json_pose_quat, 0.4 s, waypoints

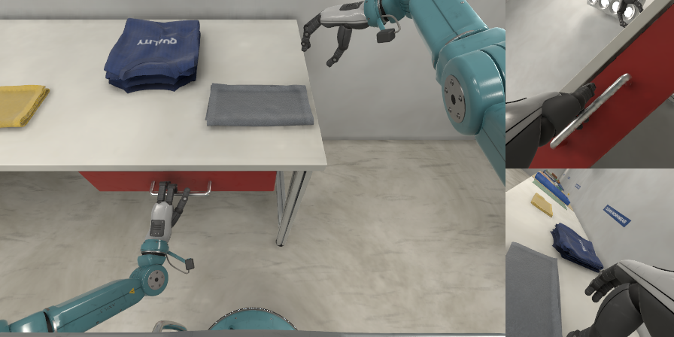R 733 -163 961, 15 21 -97, 55 80 26, 57, tips 15 11 124, 21 83 126, 4 83 126. L 477 224 675, 85 -1 -53, -53 1 -85, 0, tips 65 -95 80, 23 -81 105, 4 -84 111. Base. Head 0 56. Camera 160 0 1299, 56 0 -83, 0 -100 0
{"right": {"position": [0.733, -0.163, 0.961], "rotation": [0.039, 0.295, 0.947, 0.123], "gripper": 0.057, "thumb": [0.015, 0.011, 0.124], "index": [0.021, 0.083, 0.126], "middle": [0.004, 0.083, 0.126]}, "left": {"position": [0.477, 0.224, 0.675], "rotation": [0.340, -0.614, 0.623, -0.346], "gripper": 0.000, "thumb": [0.065, -0.095, 0.080], "index": [0.023, -0.081, 0.105], "middle": [0.004, -0.084, 0.111]}, "base": [0.000, 0.000, 0.000], "head": [0.001, 0.978]}

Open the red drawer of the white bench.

{"right": {"rotation": [0.039, 0.295, 0.947, 0.124], "index": [0.021, 0.082, 0.126]}, "left": {"position": [0.476, 0.223, 0.664], "rotation": [0.336, -0.606, 0.630, -0.350], "thumb": [0.064, -0.096, 0.080], "index": [0.023, -0.080, 0.104]}}
